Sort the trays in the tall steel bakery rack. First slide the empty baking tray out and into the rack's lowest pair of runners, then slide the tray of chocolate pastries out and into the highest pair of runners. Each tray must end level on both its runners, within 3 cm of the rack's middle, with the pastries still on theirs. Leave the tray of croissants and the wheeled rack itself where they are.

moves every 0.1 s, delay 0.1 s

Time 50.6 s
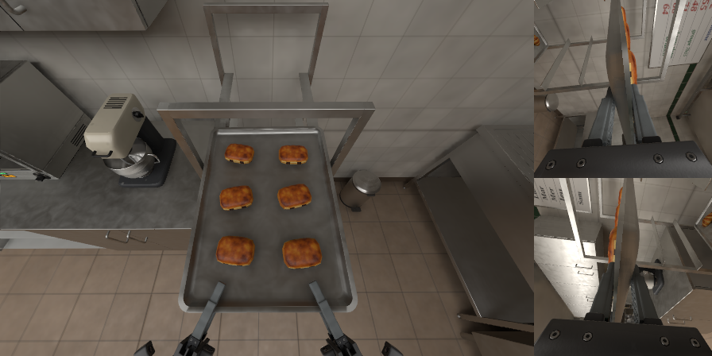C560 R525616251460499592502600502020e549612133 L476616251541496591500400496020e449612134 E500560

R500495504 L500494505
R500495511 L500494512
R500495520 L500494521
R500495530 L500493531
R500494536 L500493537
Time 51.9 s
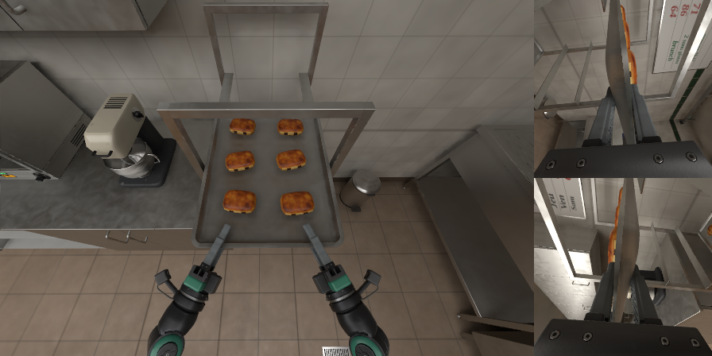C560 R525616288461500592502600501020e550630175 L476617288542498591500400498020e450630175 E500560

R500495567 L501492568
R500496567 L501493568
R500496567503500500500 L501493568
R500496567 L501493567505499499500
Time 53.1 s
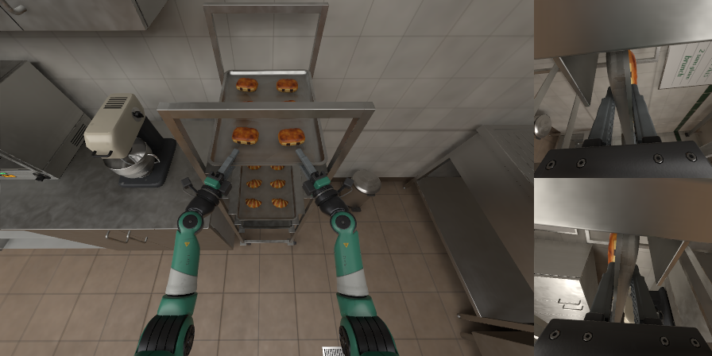C560 R525617345461500592501600501020e550617228 L477617345542498591500400498020e450617228 E500560

hold
hold
hold
hold
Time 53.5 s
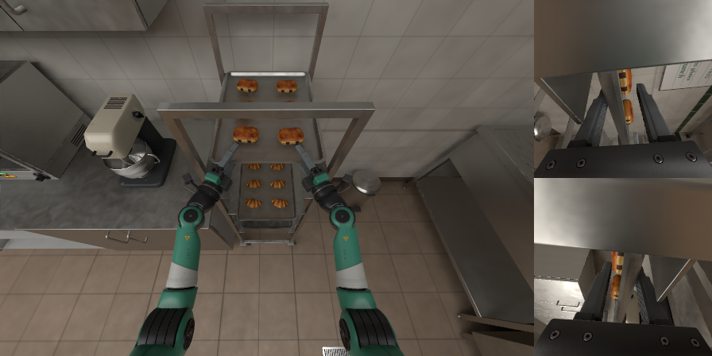C560 R525617346461500592501600501044e550617228 L477617346541498591500400498045e450617228 E500560

hold
hold
hold
R501500486500499501500 L498499487
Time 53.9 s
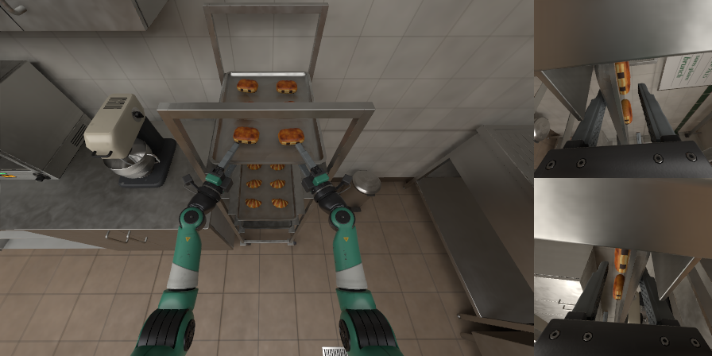C560 R525617346461498592501600502044e550617228 L477616346541497591500400497045e451617228 E500560

R502499471 L497500472500499500500
R502500454 L497501454499499500500
R500500445499500501500 L499500445
R500499441 L500500441499500499500
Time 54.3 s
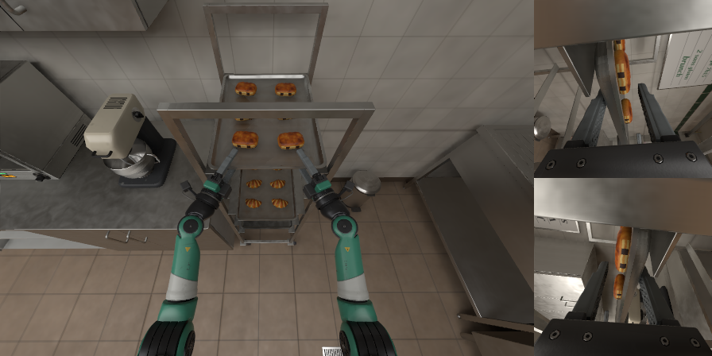C560 R526617336460499592500600502044e550624216 L476617336540498592500400498045e450624216 E500560

R500499440 L500500440
R499499445 L500499445
R499499453500500500500 L500499453
R499498470 L500499470
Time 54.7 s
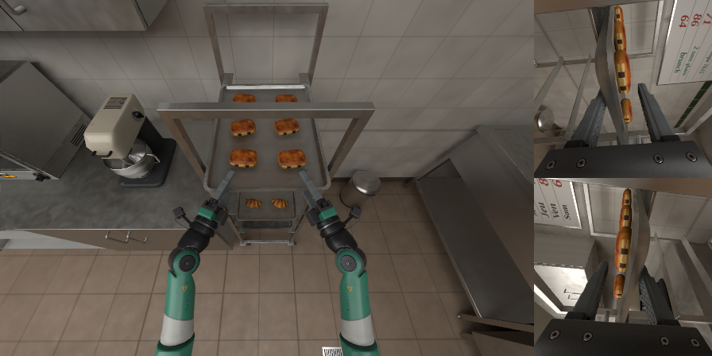C560 R526617316461499592500600501044e550630198 L476617316540499592500400499045e450630198 E500560

hold
hold
L501499500
hold
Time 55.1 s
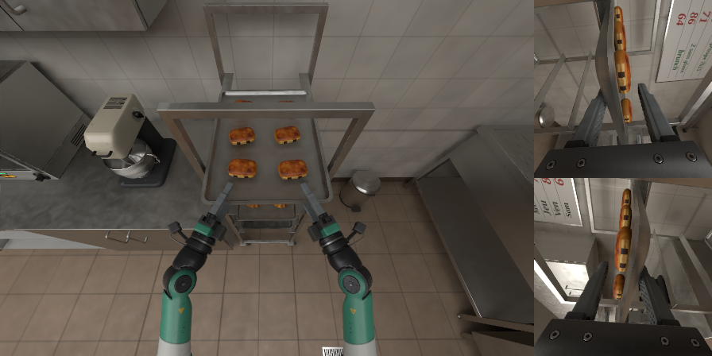C560 R526617310461500592500600500044e550630194 L476617311540499592500400499044e450630194 E500560

R500500501 L501500501500500500500
R499505505500499500500 L500505504499500500500
R498510508499499500500 L499510507498500500500
R498511508 L499511506
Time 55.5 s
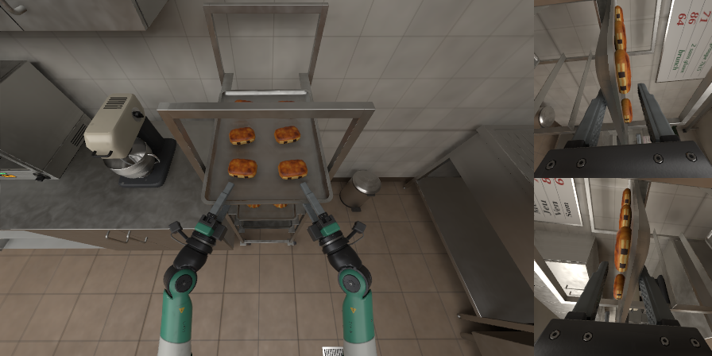C560 R525618312460500592500600500044e550630195 L476618312540499592500400500044e450630195 E500560

hold
hold
R500500500500500500460 L500501500500500500460
R500500500500500500460 L500500500500500500460
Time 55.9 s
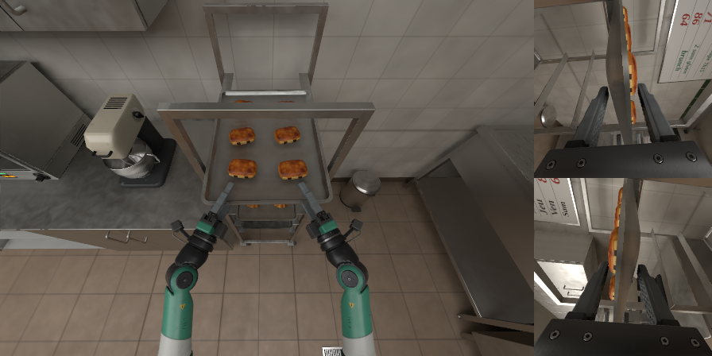C560 R525620313460501592500600499044e550630196 L476620312540500592500400500044e450630196 E500560

R500500500500500500460 L500500500500500500460
R500500500500500500462 L500500500500500500461
hold
hold
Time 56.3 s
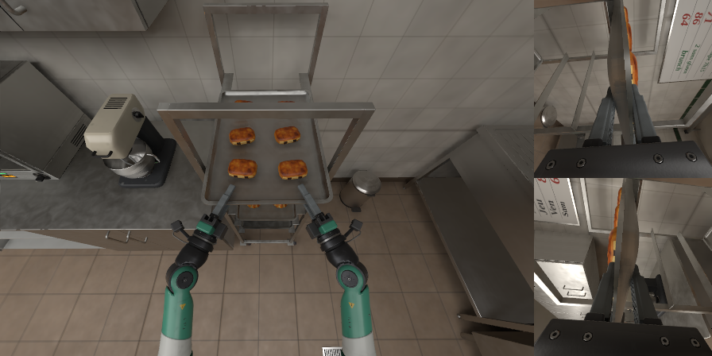C560 R525621313460501592500600499020e550630196 L476620312540501592500400501020e450630196 E500560

R500499502 L500499502
R500499512 L500499513
R500499526 L500499526
R500499542 L500498543
R500499553 L499498553
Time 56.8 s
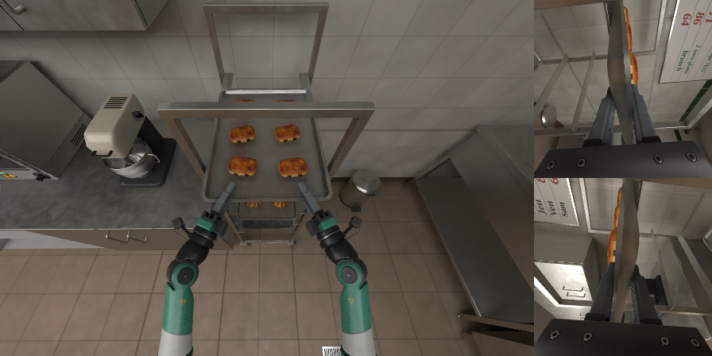C560 R525621317460501592500600499020e550628202 L476620317540501592500400501020e450629202 E500560

R500499558 L500498559
R500499559 L499499559
R500500551 L499499551
R500500540 L499500541
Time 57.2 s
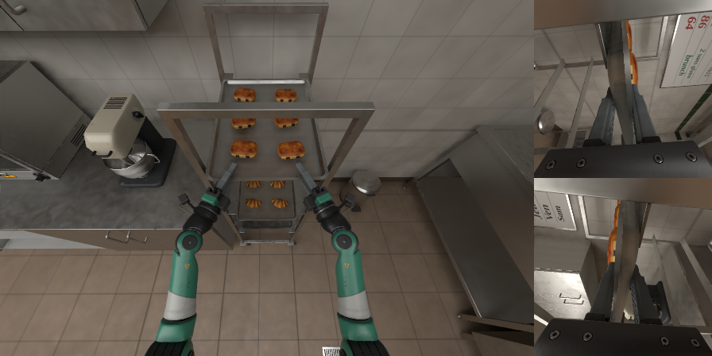C560 R525621336460501592500600499020e550621221 L476620336540500591500400501020e450621221 E500560

R500501524 L499500525
R500501511500500500524 L500500512500499500524
hold
hold
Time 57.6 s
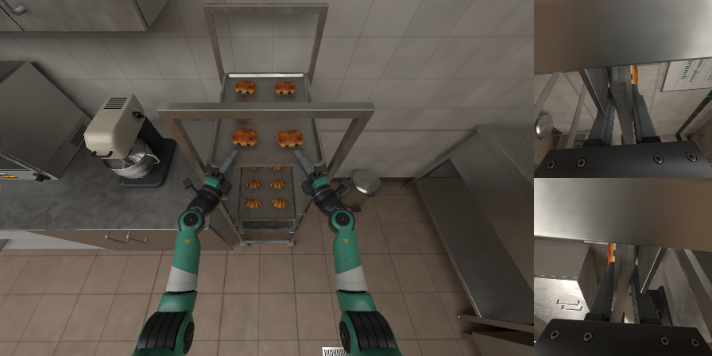C560 R525621345460501592500600499031e550617227 L476620345540501592500400501031e450618227 E500560

hold
hold
hold
R500499486 L500501486500501500500
R500499472500501501500 L501501471
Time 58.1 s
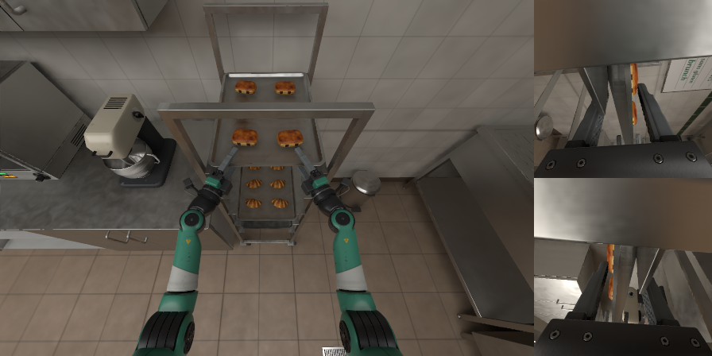C560 R525621344460501591500600499044e550618226 L476620344540500592500400500044e450618226 E500560

R500499454 L500502453
R500500445 L501501445
R501499440 L501500441501501499500
R500499440 L501500440
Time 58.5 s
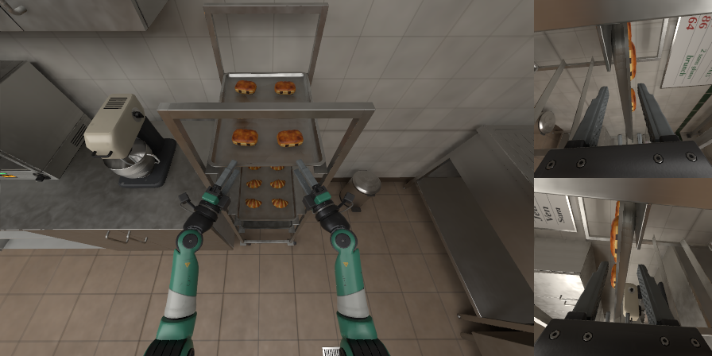C560 R525621327461501592499600499044e550626210 L476621327540501592500400501044e450626210 E500560

R500499445 L501499445
R500499453501500500500 L501499453
R500499469 L501499470
hold
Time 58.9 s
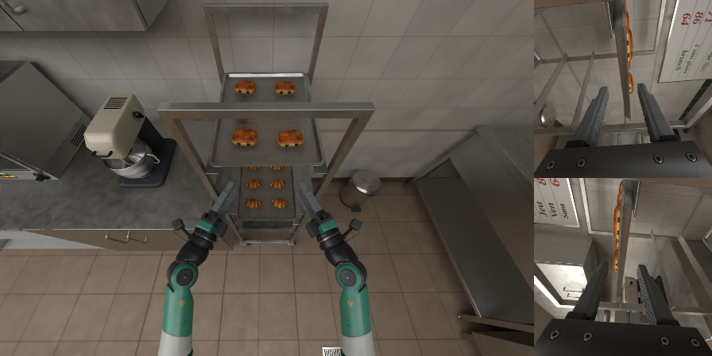C560 R525621310461501592500600499044e550630194 L476621311541500591499400500044e450630194 E500560

hold
L500499500
hold
hold
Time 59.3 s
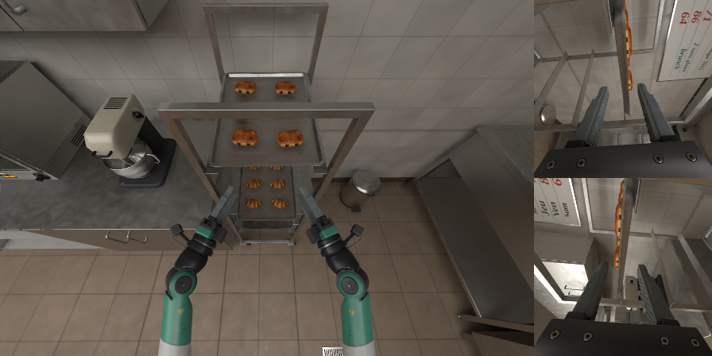C560 R525620310461500592499600500044e550630192 L476621310541500591499400500044e450630193 E500560

hold
hold
hold
hold
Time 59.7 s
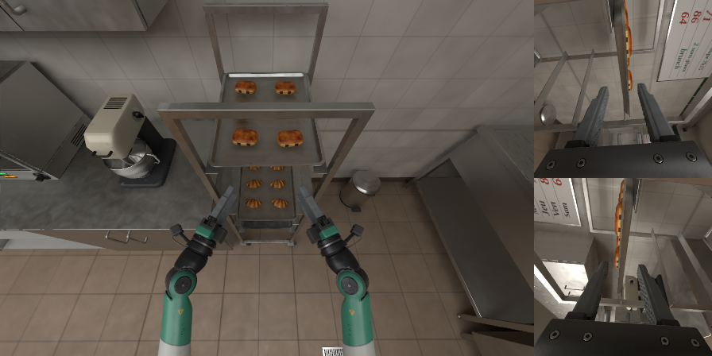C560 R525620310461500592499600500044e550630193 L476621310541500591499400500044e450630193 E500560

hold
hold
hold
hold
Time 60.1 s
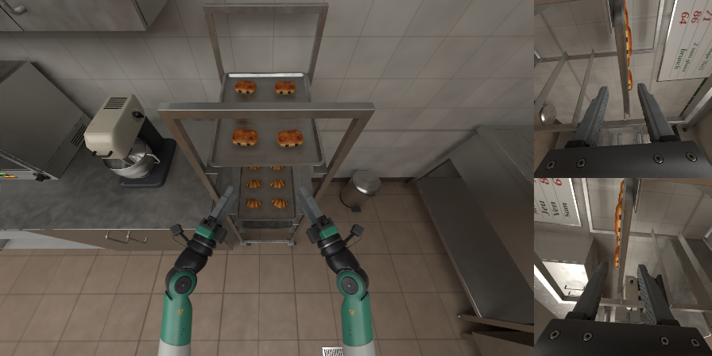C560 R525620310461500592499600500044e550630193 L476621310541500591499400500044e450630193 E500560

done
